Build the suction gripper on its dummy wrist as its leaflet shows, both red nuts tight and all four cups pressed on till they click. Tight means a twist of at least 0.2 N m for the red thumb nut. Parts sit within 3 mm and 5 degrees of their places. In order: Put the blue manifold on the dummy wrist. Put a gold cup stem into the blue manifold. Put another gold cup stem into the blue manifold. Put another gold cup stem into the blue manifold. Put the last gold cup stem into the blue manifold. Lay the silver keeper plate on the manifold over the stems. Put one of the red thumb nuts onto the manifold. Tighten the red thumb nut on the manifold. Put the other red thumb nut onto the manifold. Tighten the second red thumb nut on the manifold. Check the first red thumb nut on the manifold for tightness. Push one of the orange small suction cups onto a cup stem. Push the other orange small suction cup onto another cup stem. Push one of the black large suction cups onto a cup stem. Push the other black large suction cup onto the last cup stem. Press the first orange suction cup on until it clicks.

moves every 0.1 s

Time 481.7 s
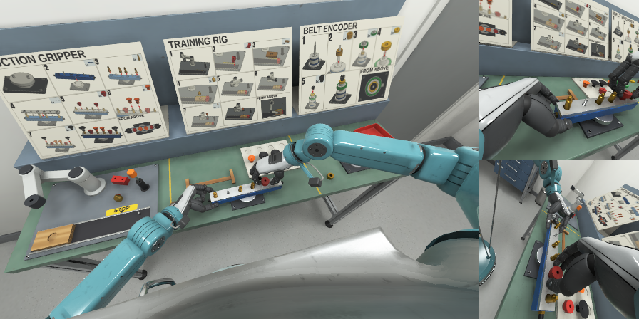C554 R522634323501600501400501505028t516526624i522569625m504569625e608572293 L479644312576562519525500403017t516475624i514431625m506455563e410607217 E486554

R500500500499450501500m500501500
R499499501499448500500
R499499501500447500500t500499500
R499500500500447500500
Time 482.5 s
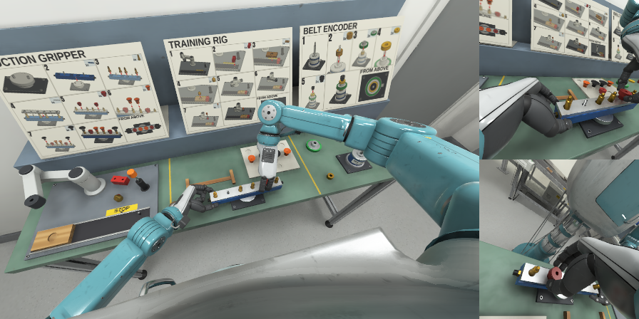C554 R521634323499600500492500400030t515525624i522569625m504570625e578572312 L479644312576562519525500403017t516475624i514431625m506455563e410607217 E486554

R499499501501454499500m500499500e468487514
R500499500501464499500e477483513
R500500501501481499500
R500500500500494499500
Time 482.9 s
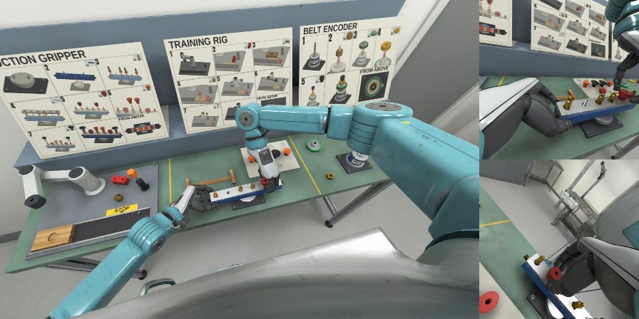C554 R521634323499600500542500409030t515525624i521570625m504569625e569567317 L479644312576562519525500403017t516474624i514431625m506455563e410607217 E486554

hold
hold
R500500500500501500500t500503500i500496500m500495500
R500500500500502500500t500504500i500495500
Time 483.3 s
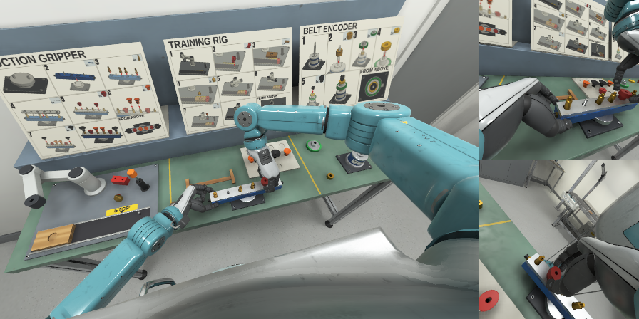C554 R521634323500600500542500409027t515526624i521568625m504567626e568567317 L479644312576562519525500403017t516474624i514431625m506455563e410607217 E486554

R500500500500502500500m500495500
R500500500500504500500t500500501i500497500
R500500500500512500500t501509498i500494498m500497499
R500501500500521500500t501517495i500489497m500495498
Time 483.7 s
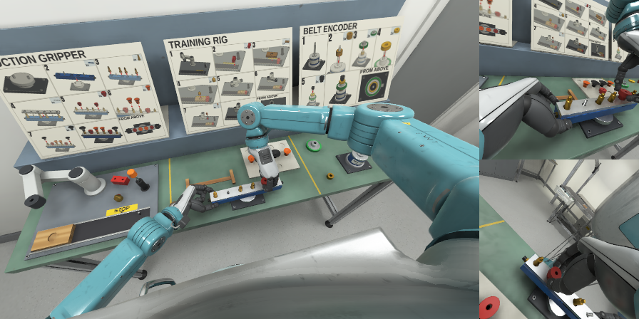C554 R521634323500600500530500405022t515528624i521565625m504563625e570568316 L479644312576562519525500403017t516474624i514431625m506455563e410607217 E486554

R500501500500535500500t502518494i500489496m500495497e522501495
R500500500500546500500t502517495i499489497m500494498
R501500499500550500500
R500500499500551500500t503517495i499488496
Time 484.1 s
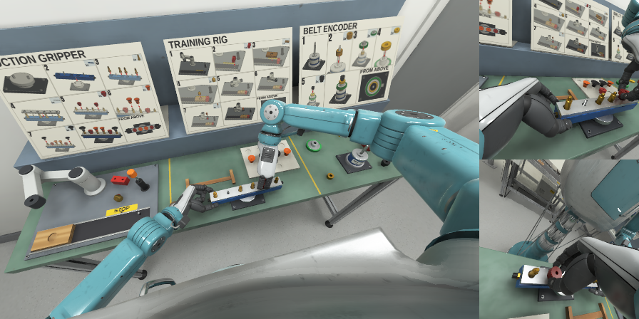C554 R521634323501600500464500407020t514529624i521564625m504562625e582569312 L478644312576562519525500403017t516475624i514431625m506455563e410607217 E486554

R500500499500552501500t503518495m501494498
R500500499501552501500t503516495i500489497m501495498e544497477
R501500499501552500500t503515496i499490498
R501500499500551500500t503514497i499491498m500496499
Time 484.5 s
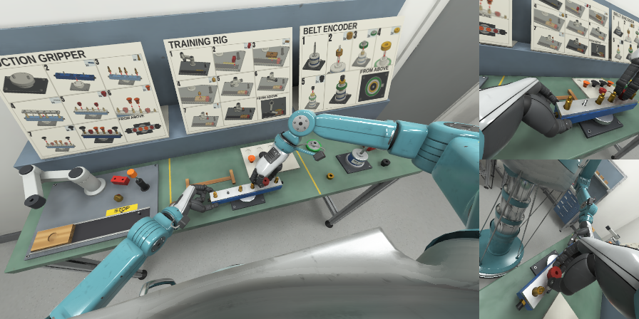C554 R521634323501600500409501459020t514529624i521564626m504563625e599568303 L479644312576562519525500403017t516475624i514431625m506455563e410607217 E486554

R501501499500549501500t503512497i499492498
R501501499500546501500t503510498i499493498m500497499
R500501498500545501500t502508498i499494498e516513475
R499501498500544500500t502506498i500495498m500498499e509531468
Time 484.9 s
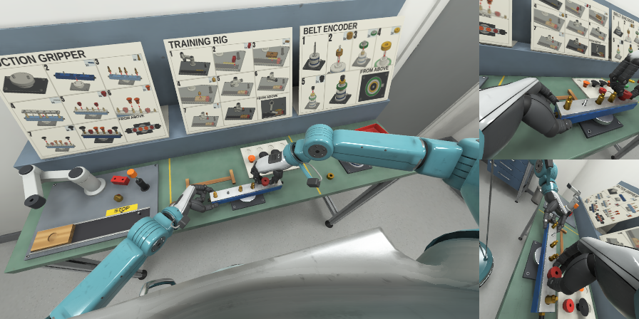C554 R521634323500600499404500526021t515528624i521564625m504563625e609569294 L479644312576562519525500403017t516475624i514431625m506455563e410607217 E486554

R500501498501546500500t502506499i500496499e500538467
R500501499501549500500
R500501499501552500500t503509498i499493498m501496499
R500501500501553500500t503511497i499491497 Lt502465486
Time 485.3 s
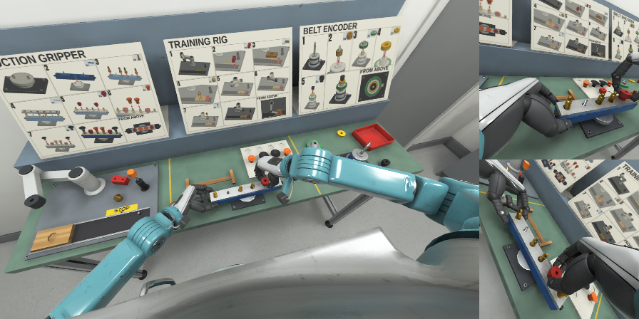C554 R521634323500600500446500584021t515529624i521565625m504563625e607585282 L478644312576562519525500403017t516474624i514431625m506455563e410607217 E486554

R499500500501551499500t503510498i499492498
R499500499500546499500
R500500499500534499500
R500500499501517499500t502509498i500493498m500497499
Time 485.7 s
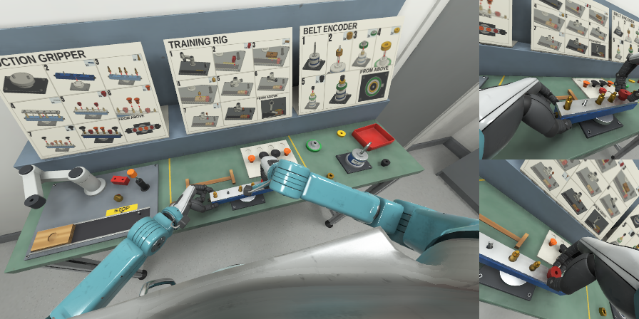C554 R521634323499600500501500600021t516529624i521565625m504563625e591600277 L479644312576562519525500403017t515474624i514431625m506455563e410607217 E486554

Rt502507498i500494498
Rm500498499
Rt501506498i499495499
R499500499500496500500t501503499i500497499m500499499
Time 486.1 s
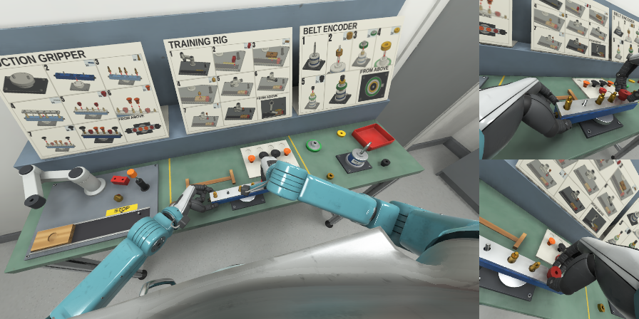C554 R521634323500600501502499600021t516528624i521565625m504563625e590601276 L479644312576562519525500403017t515474624i514431625m506455563e410607217 E486554

R499500499500488500500t500501500i500499500m500499500
R500500499499475500500t500499500i500501500m500501500
R500500499499461500500t500498500i500501500m500502500
R500500500500451500500t500497500i500502500m500502500
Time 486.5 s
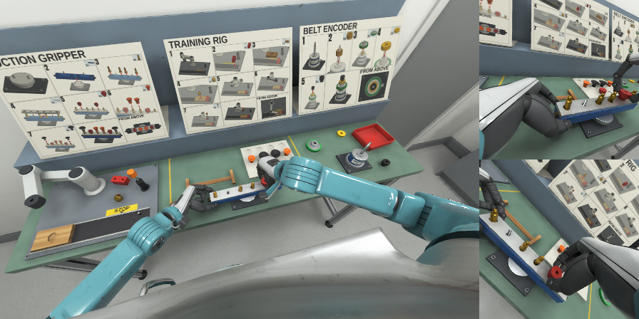C554 R521634323501600500458500591025t516527624i521567626m504565626e599594278 L479644312576562519525500403017t515474624i514431625m506455563e410607217 E486554

R500500499500448500500t500497500i500502500m500502500
R500500500499449501500t500497500i500503500m500503500
R500500500499451501500i500501500e514463523
R501499501500453501500
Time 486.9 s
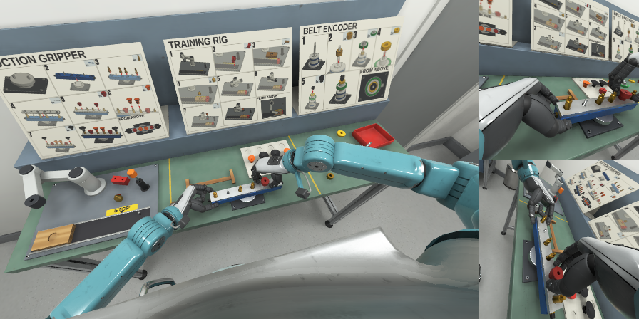C554 R521634322501600500407501538030t516524624i521570626m504568626e609578287 L478644312576562519525500403017t515474624i514431625m506455563e410607217 E486554

R501499502500455501500m500502500
R500499502500455501500t499500500m500501500
R500499501499452500500
R500499500499449500500
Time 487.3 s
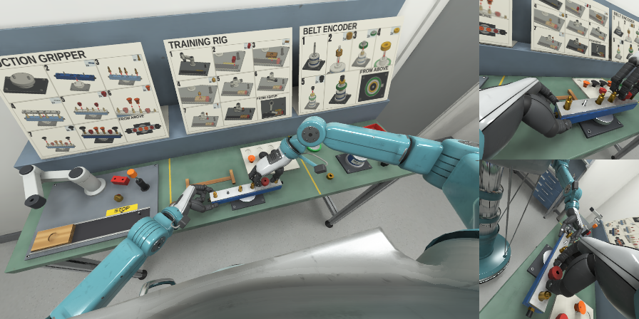C554 R522634323500600500405500470031t515524624i521569626m504569626e605573296 L478644312576562520525500403017t515474624i514431625m506455563e410607217 E486554

R499499500500447500500
R499500500500446500500
R499501499499446499500
R499500500500447499500e456494526
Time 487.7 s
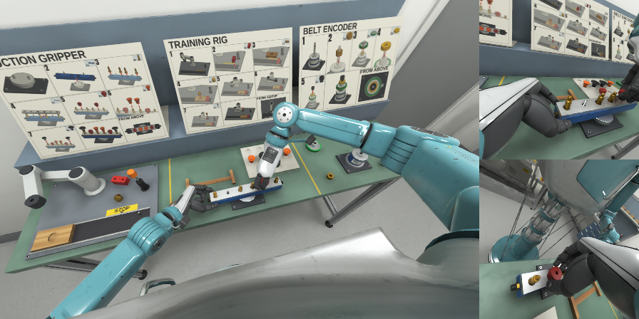C554 R521634323499600500454499411031t515524624i521569626m504569626e589574306 L479644312576562519525500403017t515474624i514431625m506455563e410607217 E486554

R499500500501447499500
R500500501501447498500
R500500500500451498500e464491514
R500499500501457498500e472485514
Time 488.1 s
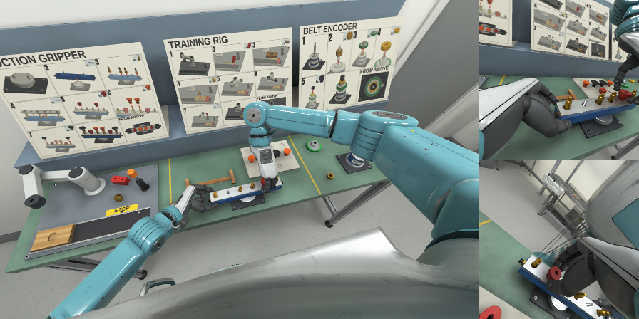C554 R521634323499600500527500404031t515524624i521569626m504569626e572571314 L479644312576562519525500403017t515474624i514431625m506455563e410607217 E486554

R500499501501473499500
R500500500500489499500
hold
R500500500
Rt500501500i500497500m500498500
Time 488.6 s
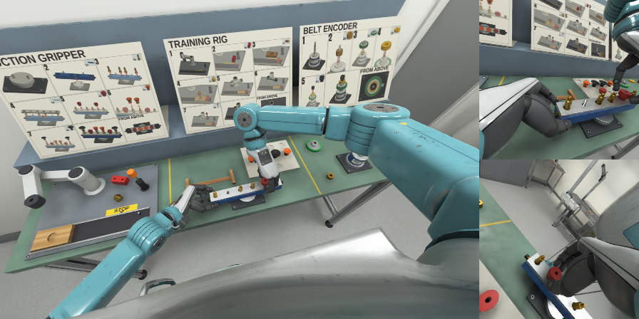C554 R521634323500600500543500410031t515524624i521569626m504569626e568568316 L479644312576562519525500403017t515474624i514431625m506455563e410607217 E486554

R500500500500501500500t500505500i500494500m500494500
hold
R500500500500502500500t500504500
R500500500500503500500i500497499m500499499
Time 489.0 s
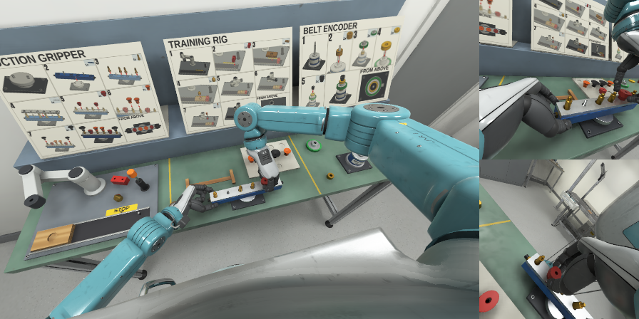C554 R521634323500600500542500409023t515527624i521565626m504564626e568568316 L479644312576562519525500403017t515474624i514431625m506455563e410607217 E486554

R500500500500510500500t501512497i499490497m500497498
R500500500500519500500t502521493i499485495m500494497
R500500500500532500500t502519494i499486495e520501495
R500500499501544500500t503517495i499486496
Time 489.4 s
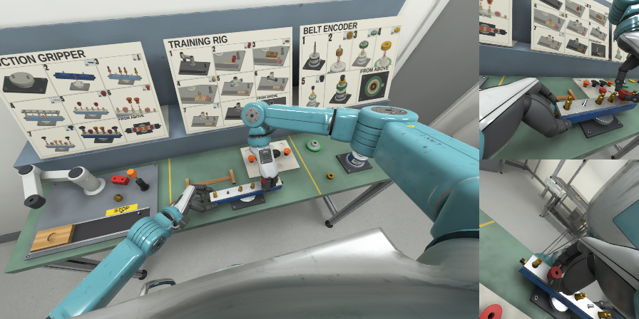C554 R521634323500600500514500401020t514529624i521564625m504562624e573569315 L479644312576562519525499403017t515475624i514431625m506455563e410607217 E486554

R500500499501550500500t503516496i499487496m501495499
R500500500500552501500t503515496i499488497m501496499
R500500500500552501500t503513496i499490497e543500481
R501500500500552501500t502511497i499491497m500497499
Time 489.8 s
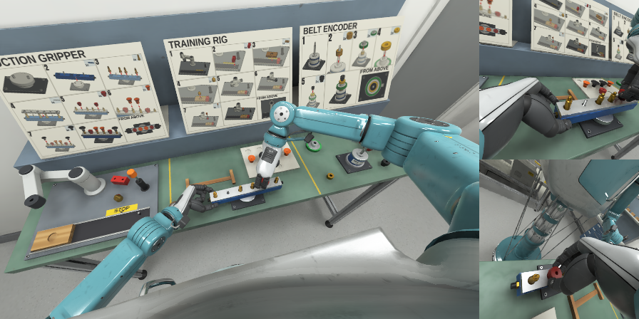C554 R521634323501600501441501419020t514528624i521564626m504562625e590570308 L479644312576562519525500403017t515474624i514431625m506455563e410607217 E486554

R501501500500551501500t502509498i500492498m500498500
R501501500500551500500t502508498i500493498
R501501499500550500500
R501501499500548500500t502507498m500498499e524504474
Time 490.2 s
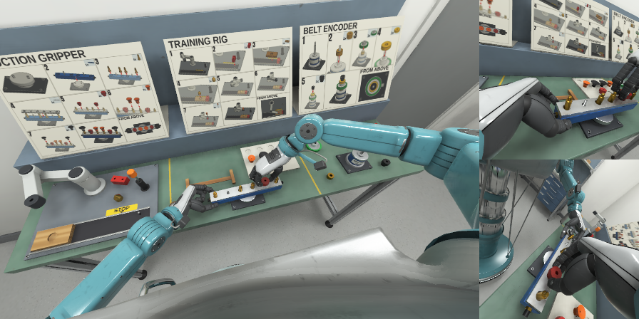C554 R521634323501600500402501482021t514528624i522564626m504563625e605568298 L479644312576562519525500403017t515474624i514431625m506455563e410607217 E486554

R500501498500547501500i499493498e517519468
R500501498500548500500t503507499e509531465
R500501498501550500500t503509498i499493498
R500501499501552500500t503510498i499491498m500496499
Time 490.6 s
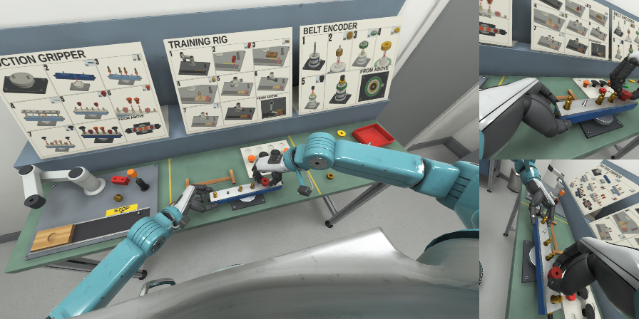C554 R521634323500600499414500551021t514528624i521564626m504563625e609579285 L478644312576562519525500403017t515474624i514430625m506455563e410607217 E486554

R500501500501552500500
R500501500501552499500t503510498
R500501499500550499500t503509498i500492498m500497499
R500501499500546499500t503508498i500493498
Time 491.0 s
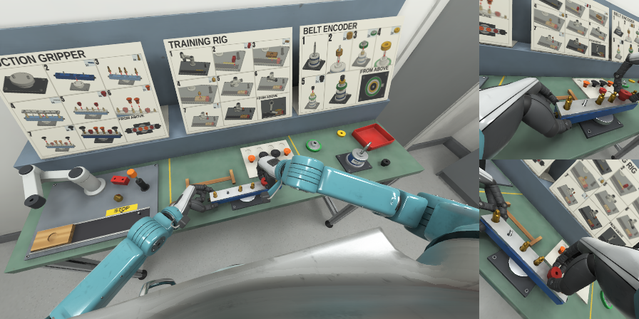C554 R521634323499600500473500596021t515528624i521564626m504563625e598595277 L478644312576562519525500403017t515474624i514431625m506455563e410607217 E486554

R500500499500533499500t502506499i500494498m500498499
R500500498500516499500
Rt502505499i499495498m501499499
hold
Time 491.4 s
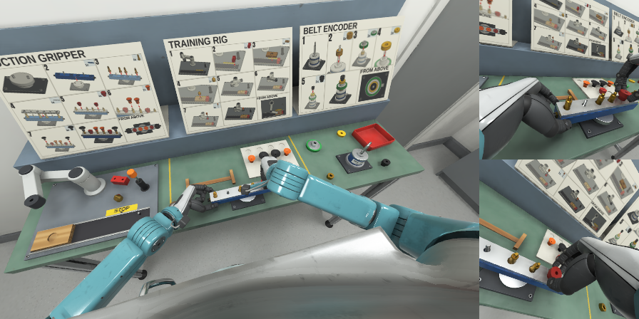C554 R521634323499600500503500600021t515528624i522564626m504563625e589602275 L478644312576562519525500403017t515474624i514431625m506455563e410607217 E486554

Ri499494498
R500501499500495499500t501503500i500497500m500499500
R500501499500487499500t499500500i501500500m499500500
R500500499500473499500t500499500i500501500m499501500
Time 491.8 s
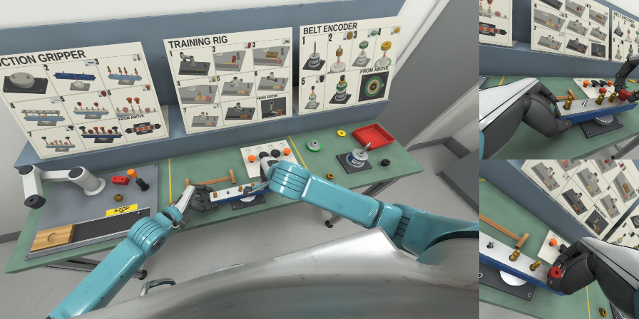C554 R521634323500600500494500600022t516528624i522566626m504564625e591600275 L479644312576562519525500403017t515474624i514430625m506455563e410607217 E486554

R500501499500459499500t499498500i500501500m500502500
R500500499500450500500t500497500i500501500m500502500
R500500499499447501500t500496500i500502500m500503500
R501500500499448501500t500498500i500503500m500503500
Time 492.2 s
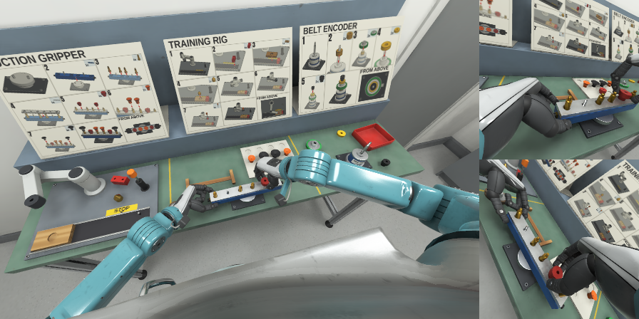C554 R521634322501600500432501573027t515525624i522568626m503567625e606586281 L478644312576562519525500403017t515474624i514431625m506455563e410607217 E486554

R501499500500449501500e513461527
R500499501500451501500i500501500e503463532
R501499502500454500500i500501500e494472530
R501499503500455500500i500500499
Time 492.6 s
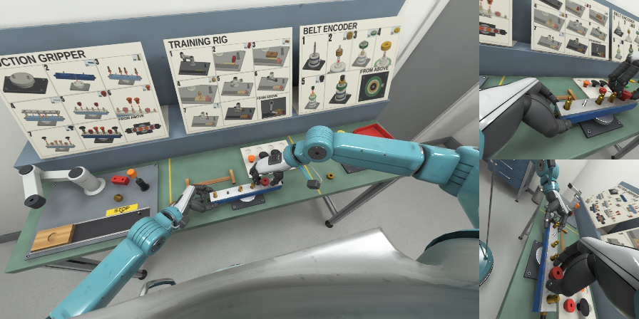C554 R522634323501600501400501510031t515524624i522570626m504569625e609571293 L478644312576562519525500403017t515475624i514431625m506455563e410607217 E486554

R500499501499452500500
R499500500499449500500
R499500500499447500500
R499500500499446500500m501501500
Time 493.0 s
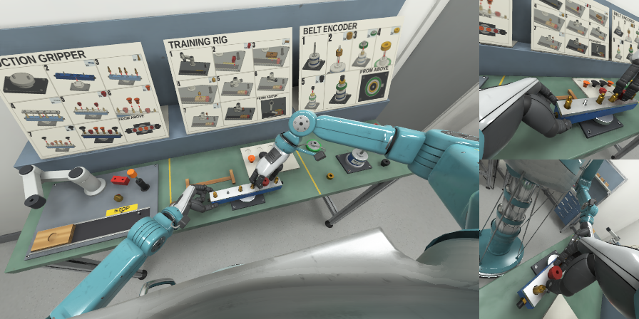C554 R522634323500600501420500440030t515524624i522570625m503567625e597572303 L478644312576562519525500403017t515475624i514431625m506455563e410607217 E486554

R499500499500446499500
R499499500500447499500e456496523
R499500500500447499500
R500500500501448499500
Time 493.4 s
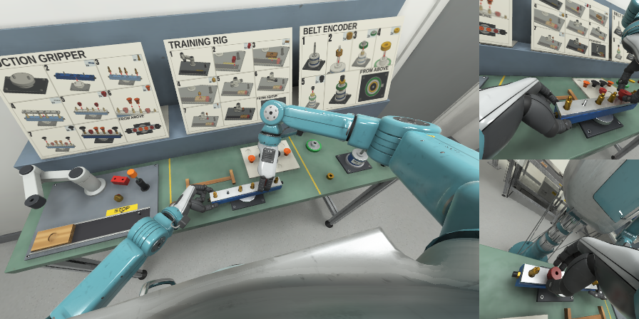C554 R521634323499600500486499401031t515524624i522570625m504570625e579572312 L479644312576562519525499403017t515474624i514431625m506455563e410607217 E486554

R500500500501452498500i499499500
R499499501501459498500e472487512
R500500501501476499500
R500500501500492499500
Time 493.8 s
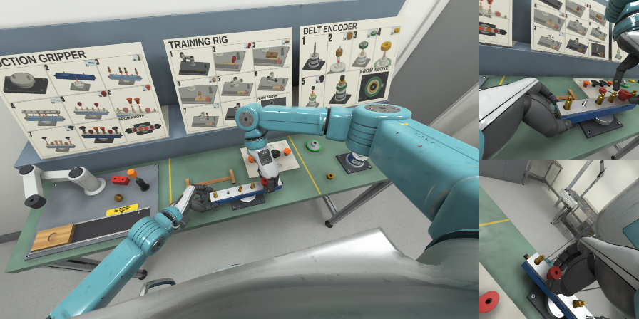C554 R521634323499600500541500409030t515524624i521569625m504570625e569568316 L479644312576562519525499403017t515474624i514431625m506455563e410607217 E486554

hold
R500499500
Rt500503500i500498500m500497500
Rt500505500i500496500m500495500
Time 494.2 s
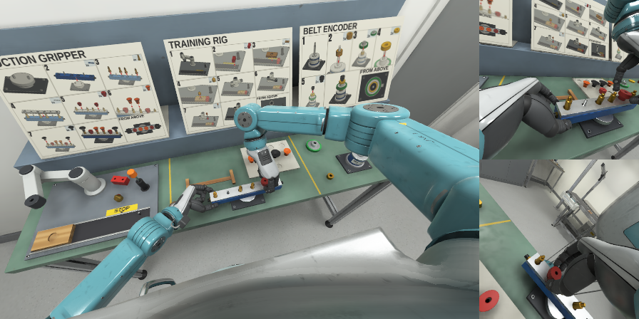C554 R521634323500600500542500409030t515525624i521569625m504569625e568568316 L479644312576562519525500403017t515474624i514431625m506455563e410607217 E486554

R500500500500501500500i500496500
R500500500500502500500t500501500i501500500m499500500
R500501500500504500500t500508498i500496499m500499499
R500501500500512500500t501518495i500490497m500496498
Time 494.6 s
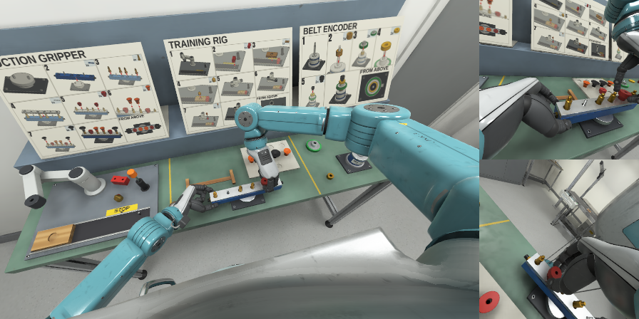C554 R521634323500600500539500408024t515528624i521566625m504566625e568568316 L479644312576562519525500403017t515474624i514431625m506455563e410607217 E486554

R501500500500521500500t502524491i499485495m500493497e513499498
R501500499500534500500
R500500498500546500500t504523492i499485495m500493498
R500500498500551500500t504522493
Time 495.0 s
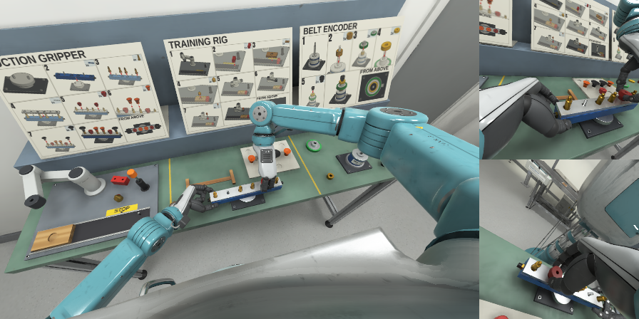C554 R521634323500600500492500400019t514530624i521565625m504564624e578569314 L479644312576562519525499403017t515474624i514431625m506455563e410607217 E486554

R500500499500552501500e543501483
R500500499500552501500t504520493i499487496m501495498
R500500499500552500500t504518494i499488496
R500500499500552500500t504517495i499490497m500496499
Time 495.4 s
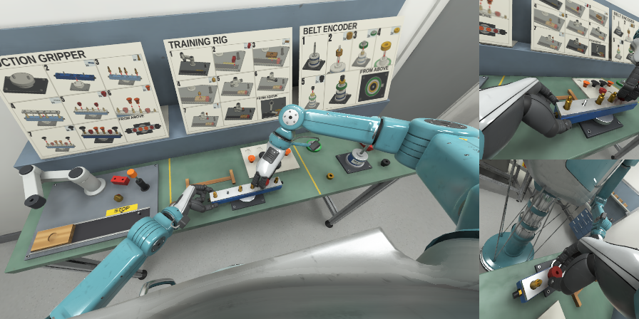C554 R521634323501600500424501434020t514530624i522564625m504564624e595569305 L478644312576562519525500403017t515474624i514431625m506455563e410607217 E486554

R500500499500551501500t504516496m500496499
R500500499501550501500t503515496
R500500499501548501500t503514496i499490498e523506474
R499501498500547501500t503513496i499491498m500497499e515524467
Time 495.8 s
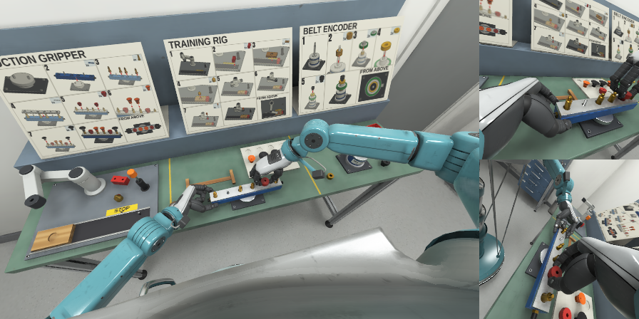C554 R521634323501600500400501503020t515530624i521565625m504564625e608569295 L479644312576562519525500403017t515474624i514431625m506455563e410607217 E486554

R499501498500549500500t503512497e507532466
R500501499500550500500t503511497i499492498
R500501500501552500500
R500501500501553500500
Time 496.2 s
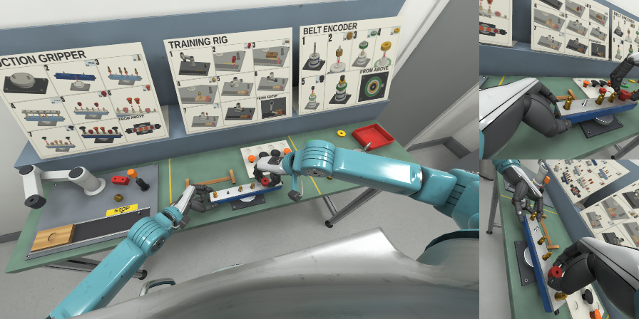C554 R521634323500600499428501569020t515530624i521565625m504564625e608582283 L479644312576562519525499403017t515474624i514430625m506455563e410607217 E486554

R500500500501553500500t502510497
R500500500501549500500m501498499
R500500500501544499500i500492497
R500500500500530499500t502511497
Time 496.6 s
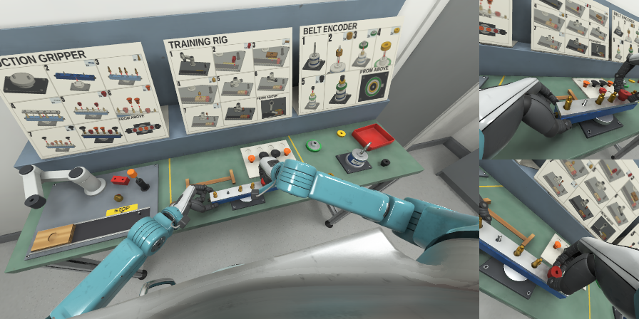C554 R521634323499600500492500600021t516529624i521565625m504564625e593599276 L479644312576562519525500403017t515474624i514431625m506455563e410607217 E486554

R500500499500513499500t502513497i500491497m500497499
Rt502515496i499490497m500496499
Rt502517495i499488497m500495499
R500500500t502515496i499489497
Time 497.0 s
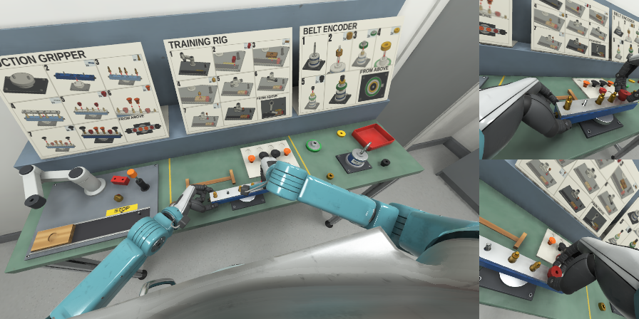C554 R521634323500600500503500600020t515530624i522565625m504564625e589601276 L479644312576562519525499403017t515474624i514431625m506455563e410607217 E486554

R500500500500493500500t501507498i500495499m500498499
R500500500500484500500t500499500i500501500m500501500
R500500500500471500500m500502500
R500500500500457500500t499498500i500502500m500503500
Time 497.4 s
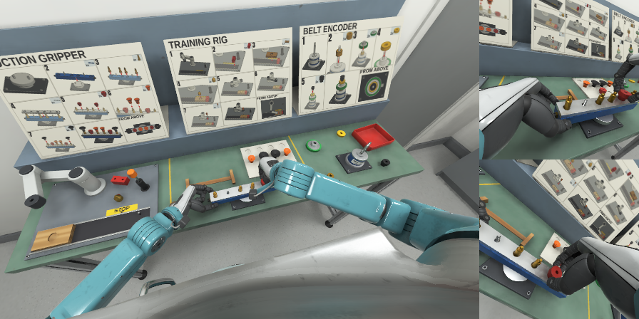C554 R521634323500600500479500598023t516528624i522567625m504565625e596597277 L478644312576562519525500403017t515474624i514431625m506455563e410607217 E486554

R500500500500449500500t500498500i500502500m500503500
R501500500500447500500t500498500i500502500
R501500500499448501500t500498500
R500499500499449501500t500498500m500501500e511462527
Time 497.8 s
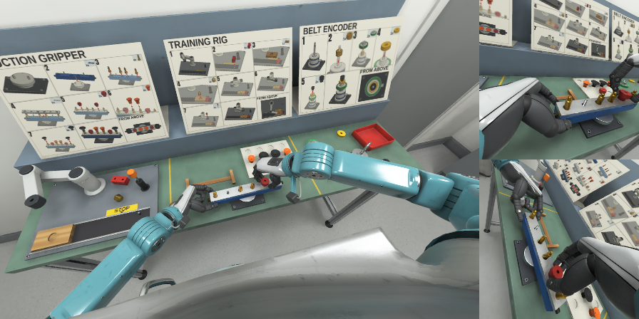C554 R521635322501600500417501556027t516526624i522569625m504568625e609580284 L478644312576562519525500403017t515474624i514431625m506455563e410607217 E486554

R500498501500452501500e500465532
R501499503500455501500
R500499502499455501500m500501500e485489524
R499499501499451500500
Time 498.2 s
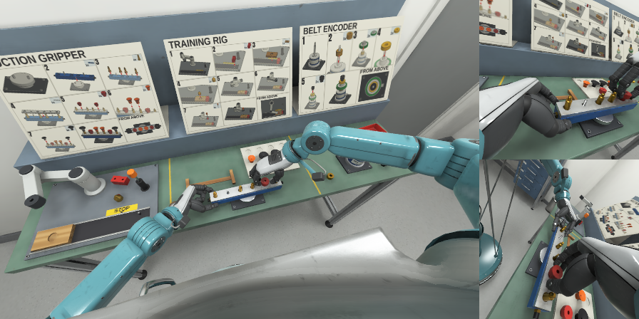C554 R522635323501600500401501490029t516525624i522569625m504569625e607570296 L478644312576562519525500403017t515474624i514430625m506455563e410607217 E486554

R499499501500448500500
R499499500499447500500i499500500
R499499499499447500500
R499500499500447500500m500502501
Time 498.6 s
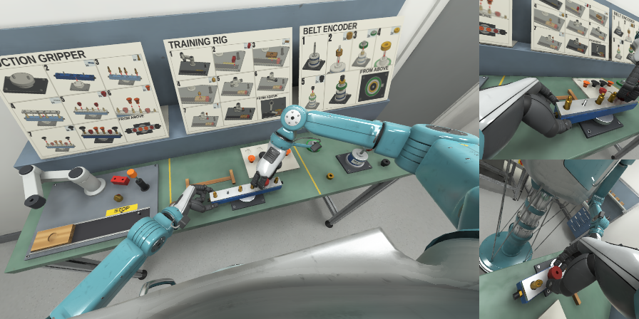C554 R521634323499600500436500423029t516525624i521569625m504569625e592572306 L478644312576562519525500403017t515474624i514431625m506455563e410607217 E486554

R499500500500447499500
R499500501501447498500e456494520
R499499501501448499500
R500499500501453499500
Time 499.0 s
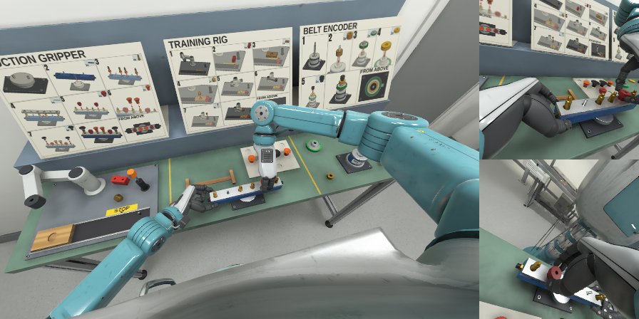C554 R521634323499600500509500400030t516525624i521569625m504570626e575570314 L479644312576562519525499403017t515474624i514431625m506455563e410607217 E486554

R500500500501463499500e475488511
R500500500501479499500
R500500501500493499500
Lt502465486
